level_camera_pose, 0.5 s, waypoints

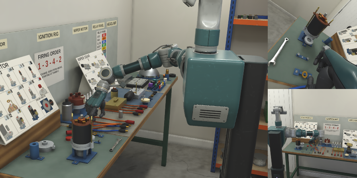R -153 577 1413, 0 100 -1, -49 -1 -87, 22, tips 16 22 106, 17 73 107, 6 44 74, -10 40 66, -22 39 60. Base. Camera 656, 1 28 96, 100 -4 0
R462644603500600499451499413022t500500500i500500500m500500500r500500500l500500500 B500500500

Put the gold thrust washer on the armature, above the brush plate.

R462654604500600500453500412021
